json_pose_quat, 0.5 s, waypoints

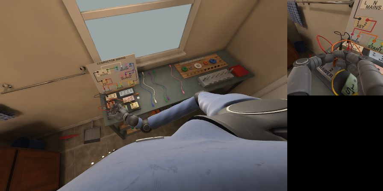R 550 104 931, 75 53 -41, 58 -82 0, 0, tips 0 -13 161, 15 3 160, -15 13 162. Base. Head -19 58. Camera 119 -29 1734, 50 -17 -85, -33 -94 0
{"arm": {"position": [0.550, 0.104, 0.931], "rotation": [0.164, -0.798, -0.256, -0.520], "gripper": 0.000, "thumb": [0.000, -0.013, 0.161], "index": [0.015, 0.003, 0.160], "middle": [-0.015, 0.013, 0.162]}, "base": [0.000, 0.000, 0.000], "head": [-0.335, 1.017]}

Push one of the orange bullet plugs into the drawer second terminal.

{"arm": {"position": [0.544, 0.097, 0.916], "thumb": [0.000, 0.011, 0.143], "index": [0.015, -0.011, 0.149], "middle": [-0.015, -0.011, 0.148]}}
